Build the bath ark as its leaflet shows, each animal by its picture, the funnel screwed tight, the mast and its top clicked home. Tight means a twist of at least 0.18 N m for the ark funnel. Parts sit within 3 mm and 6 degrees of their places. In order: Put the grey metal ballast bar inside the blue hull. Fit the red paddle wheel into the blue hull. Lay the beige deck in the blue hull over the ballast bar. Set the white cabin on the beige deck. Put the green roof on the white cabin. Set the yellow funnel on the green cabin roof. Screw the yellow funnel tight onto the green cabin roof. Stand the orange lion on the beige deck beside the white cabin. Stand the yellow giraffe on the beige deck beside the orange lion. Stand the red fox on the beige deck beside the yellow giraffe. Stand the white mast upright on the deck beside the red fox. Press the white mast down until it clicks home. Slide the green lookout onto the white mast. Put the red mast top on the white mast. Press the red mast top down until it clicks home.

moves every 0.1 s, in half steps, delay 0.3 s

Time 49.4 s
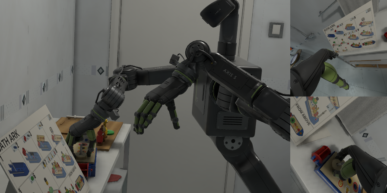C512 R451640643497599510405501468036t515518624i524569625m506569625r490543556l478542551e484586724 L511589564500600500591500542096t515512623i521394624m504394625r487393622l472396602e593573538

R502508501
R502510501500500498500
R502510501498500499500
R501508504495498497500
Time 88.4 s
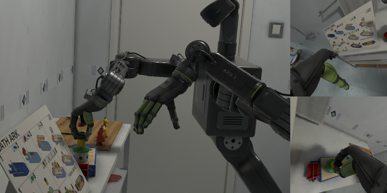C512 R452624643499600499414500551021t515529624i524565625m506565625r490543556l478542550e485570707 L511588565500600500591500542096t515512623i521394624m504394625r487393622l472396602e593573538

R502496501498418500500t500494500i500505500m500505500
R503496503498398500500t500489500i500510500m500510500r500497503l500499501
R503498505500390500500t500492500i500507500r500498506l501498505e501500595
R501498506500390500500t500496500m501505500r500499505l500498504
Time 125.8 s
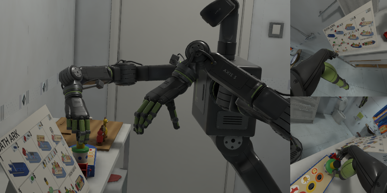C512 R452626643500600500538500408042t515518625i524575625m507575625r490540566l478539559e483581725 L511589564500600500591500542096t515512623i521394624m504394625r487393622l472396602e593573538

hold
Ri500496500m500495500
Rt500505500i500496500m500495500
Rt500505500i500496500m500495500
Rt500505500i500496500m500495500
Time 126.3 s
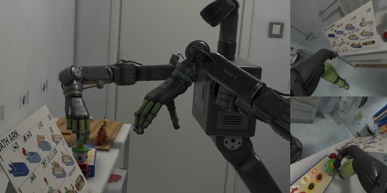C512 R451625643500600500538500407033t515523625i524572625m507570625r490540566l478539559e483581725 L511589564500600500591500542096t515512623i521394624m504394625r487393622l472396602e593573538

Rt500499499i500496500m500495500
Ri500496500m500495500
Ri500496500m500499500
Ri500496500
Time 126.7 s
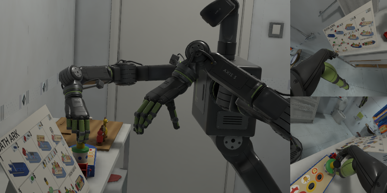C512 R451625643500600500538500407025t515525625i524567625m507565625r490540566l478539559e483581725 L511588565500600500591500542096t515512623i521394624m504394625r487393622l472396602e593573538

Ri500496500
Rt500504500i500499500m500497499
Rt501514497i499494498m499492497r500500498l501501498
Rt502519495i498492497m499490496r500500497
R501498504500514500500t502521494i498490496m499490496l501501497
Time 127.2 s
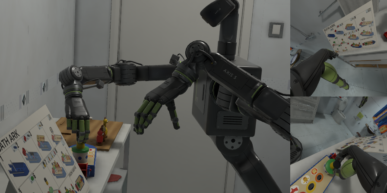C512 R452625642500600500538500407023t515525624i524563625m506562625r490540565l479539559e483581725 L511589564500600500591500542096t515512623i521394624m504394625r487393622l472396602e593573538

R501498504500550500500r500500497
R501500504502578500500t502521494i499489496m500490496r500500497l500500498
R501502504500582500500t502522494i499488497m500489496l500500498e502470551
R502506501500578500500t503525492i498487496m500488495r500500497l500500498
R502510501500576500500t503528490i497486495m499486494l500501498
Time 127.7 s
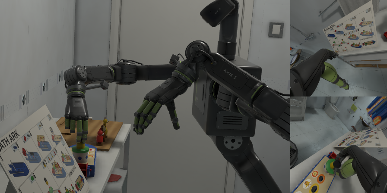C512 R451626643500600500507500400021t515526624i524563625m506561625r490540562l479540556e484580733 L511589564500600500591500542096t515512623i521394624m504394625r487393622l472396602e593573538

R503514503500576500500t504529489i497485494r500501497l500501498e501496506 Le500498500
R501514504500562500500l500501498e499522496
R500514502500534498500r500501498l500501498e499524496 Le504494499
hold
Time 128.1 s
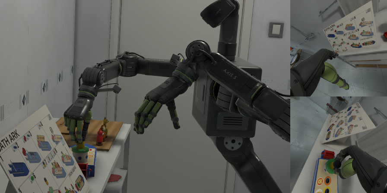C512 R451626643499600500452499413020t514527624i524562625m505561625r490541559l478541553e484574738 L512588565500600500591500542096t515512623i521394624m504394625r487393622l472396602e593573538

hold
Ri498486495r499501499
R503514503502518500500e500522492
R501514504503554497500e499526478 Le500504502
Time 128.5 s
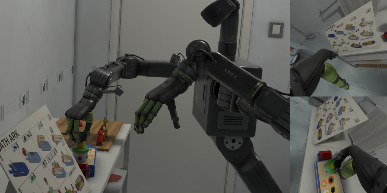C512 R451626643499600499439499421019t513526623i524561625m505560625r490541557l478542551e484576738 L512588565500600500591500542096t515512623i521394624m504394625r487393622l472396602e593572538

R501514504501584498500
R503514503501596498500
R503514503501580498500
R503514503502542500500
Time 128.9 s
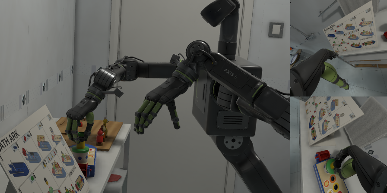C512 R451626643499600499411499454019t513527623i525561625m505561625r490542556l478542551e484579733 L512588565500600500591500542096t515512623i521394624m504394625r487393622l472396602e593573538

Rt507529490r500501499
hold
hold
R503514503501538496500
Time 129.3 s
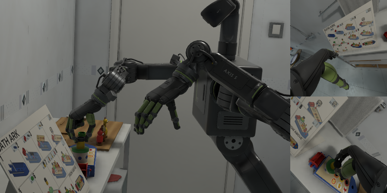C512 R451626643498600499402498480019t512527623i525561625m505561625r490542556l478542551e483579726 L512588564500600500591500542096t515512623i521394624m504394625r487393622l472396602e593573538

R503514503501568496500t509529490i496486495e501506438
R503514503503550497500
hold
Rt512529490m500485493
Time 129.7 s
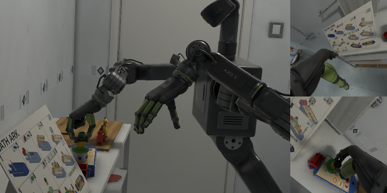C512 R451626643499600498400499504019t511527623i524561625m505561625r490543556l478542551e483579720 L512588565500600500591500542096t515512623i521394624m504394625r487393622l472396602e593573538

R503514505501502498500
hold
R503514505501508498500
R503516505501538498500t513529490
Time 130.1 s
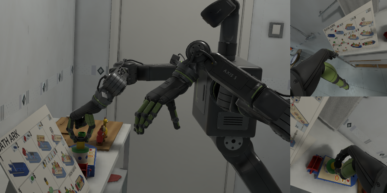C512 R451626643499600499401499511019t510527623i523561625m505562625r490543556l478542551e483579718 L512588565500600500591500542096t515512623i521394624m504394625r487393622l472396602e593573538

R504516507503564495500e508504440
R506516507503550497500t514530489e507498453
R505514505
Rt518529490m500484493
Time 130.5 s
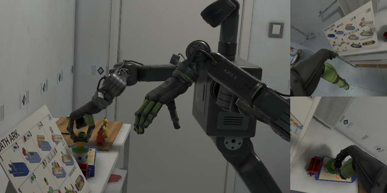C512 R451626643499600499406499534019t509527623i523561625m505562625r490543556l478542551e484579712 L512588564500600500591500542096t515512623i521394624m504394625r487393622l472396602e593573538

hold
Rt515525492i498489496m501487495
Rt514520495i498494499m501489495r500500501
Rt510506501i500512503m501501500r500495511l501497504
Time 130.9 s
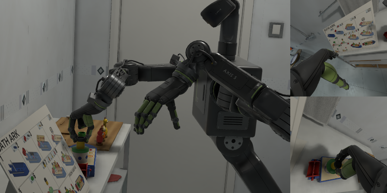C512 R451626643498600499409499541018t508528623i524561625m505562625r490543556l478542551e484579710 L512588565500600500591500542096t515512623i521394624m504394625r487393622l472396602e593573538

Rt508481504i499527503m499517503r499500541l504493524
Rt501467501i499533501m499532502r496539564l501510549
Rt501462498i497530497m498538500r497566552l494549551
Ri498519496r499563524l489566528
Ri499511497m499514498l495548504
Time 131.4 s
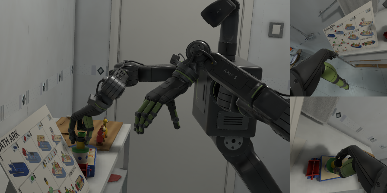C512 R451628643499600500409499542068t514506626i523591628m505585628r489556613l479539590e484579710 L511589564500600500591500542096t515512623i521394624m504394625r487393622l472396602e593573538

Ri500505499m500506499r501511498l498524493
Rr500504499l500510495
hold
hold
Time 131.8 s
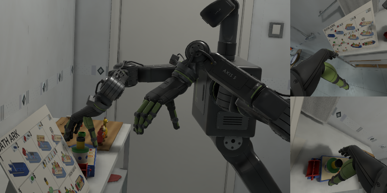C512 R451628643499600500409499542096t515488623i521606624m504606626r488605622l473601604e484579710 L511588564500600500591500542096t515512623i521394624m504394625r487393622l472396602e593573538

R500468502t500516501i500485501m500488500r500488500l500492504e499468496
R503442512e496446507
R509448551498492500500t500514501i500487500m500489500r500489500l501492504e493446553
R515476595500486500500t500512500i500489500m500489500r500489500l501494503e493460605 Le501506498
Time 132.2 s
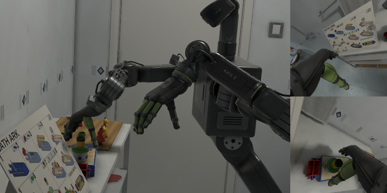C512 R451624643499600500409499542087t515496624i521597626m504600626r488600622l472600604e484577710 L511588564500600500591500542096t515512623i521394624m504394625r487393622l472396602e593572538

R518494621500484500500t500513500i500488500m500488500r500489500l500490503e501476628
R519502627500482500500i500489500m500488500r500489500l500490502e511494637
R519514627500480498500t500504500i500495500m500493500r500490500l500493501e524508640
R518510623500482500500t500502500i500498500m500495500r500495500l500495500e539500633 Le504498499
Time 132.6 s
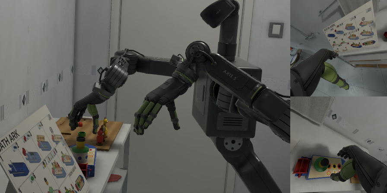C512 R453619660499600500406499535060t515510625i521583626m504587626r488588622l473592608e483568729 L511588564500600500591500542096t515512623i521394624m504394625r487393622l472396602e593573538

R521514625502482500500t500502500i500497500m500499500r500496500l500495500
R521510625502482500500t501517498i499490499m500495499
R519508625500482500500t500505499i500496499m500497499l500498500
R519514625500482500500t499497500i500503500m500498500
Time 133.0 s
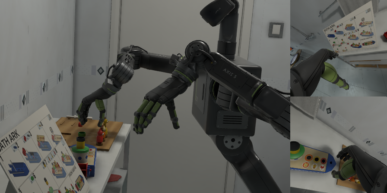C512 R457623687500600500402500521048t515516624i521577625m504580626r488579622l473582609e491569759 L511589564500600500591500542096t515512623i521394624m504394625r487393622l472396602e593573538

R517516619500482500500t499491501
R516518605500484500500
R511522578502490500500
R508522549502494500500
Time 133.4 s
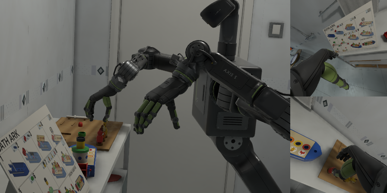C512 R461626716500600500400500506044t515517624i521577625m504577625r488578622l472580609e512572785 L511588565500600500591500542096t515512623i521394624m504394625r487393622l472396602e593573538

R504514524
R500506508
R498500500500500500500
R500500500
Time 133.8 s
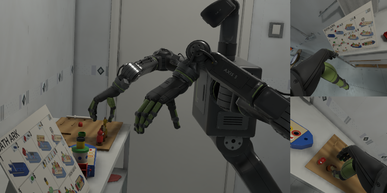C512 R463630726500600500400500501046t515517624i521577625m504577625r488578622l472580609e524574793 L512588565500600500591500542096t515512623i521394624m504394625r487393622l472396602e593573538

hold
hold
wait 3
R498498500
hold
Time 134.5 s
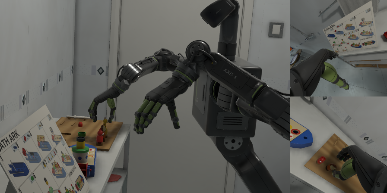C512 R463630725500600500400500501046t515517624i521577625m504577625r488578622l472580609e524575793 L511588565500600500591500542096t515512623i521394624m504394625r487393622l472396602e593573538

R500500500
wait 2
R502518501
R505538503
R505548503
R502548501
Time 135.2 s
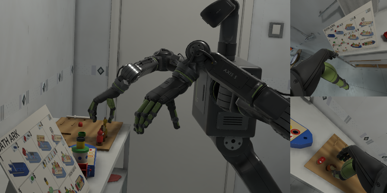C512 R462631725500600500400500501046t515517624i521577625m504577625r488578622l472580609e524575793 L511588565500600500591500542096t515512623i521394624m504394625r487393622l472396602e593573538

R500544500
R500538500e496506499
R500522500
R500506500
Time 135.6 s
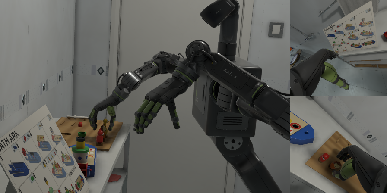C512 R463641726500600500400500501046t515517624i521577625m504577625r488578622l472580609e523579793 L511588565500600500591500542096t515512623i521394624m504394625r487393622l472396602e593573538

hold
hold
hold
Rt501510500i501497501m499496501
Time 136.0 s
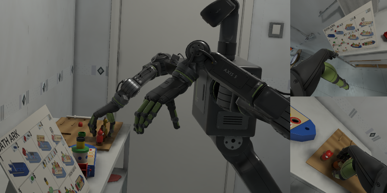C512 R463645725500600500400500501046t515517624i521577625m504577625r488578622l472580609e523579792 L512588565500600500591500542096t515512623i521394624m504394625r487393622l472396602e594572538

hold
Rt501510500i500497501
Rt501507500i500495500m500495500
Ri499495500m500495500
Ri500494500m500495500
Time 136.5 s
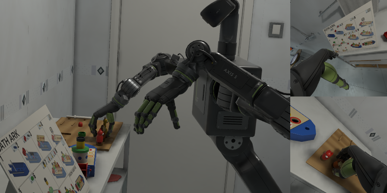C512 R463645725500600500400500501032t516527625i522574626m503573626r488578622l472580609e523579792 L511588565500600500591500542096t515512623i521394624m504394625r487393622l472396602e594572538

Rt500501500i500494499m500494499
Rt500501500i500494499m500495499
Rt500502499
Rt499501499m501495499
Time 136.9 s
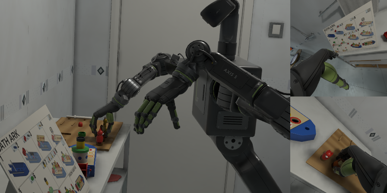C512 R463645725500600500400500501023t517530625i522568626m504567626r488578622l472580609e523579792 L512588565500600500591500542096t515512623i521394624m504394625r487393622l472396602e594572538

Ri499498500m501494498
Rt499502499i499497500m501494498
R500494502t499505499i500499500m501494498
R500470500t499508498
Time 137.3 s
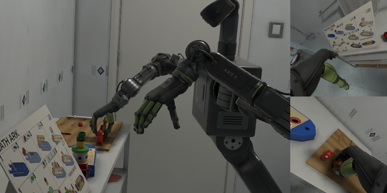C512 R463645726500600500400500501021t516528624i521564625m504563625r488578622l472580609e523579792 L511588565500600500591500542096t515512623i521394624m504394625r487393622l472396602e594572538

R497440497t499511498
R485418481498498500500
R468412463
R445434437500496500500
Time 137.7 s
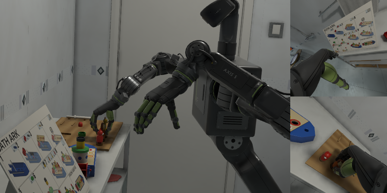C512 R462637725500600500400500501019t516529624i521564626m505564626r488578622l472580609e523577793 L511588565500600500591500542096t515512623i521394624m504394625r487393622l472396602e594572538

R428462417500494500500e413480433
R421486406500494498500e407484416
R421498406500496500500
R427506403500496500500
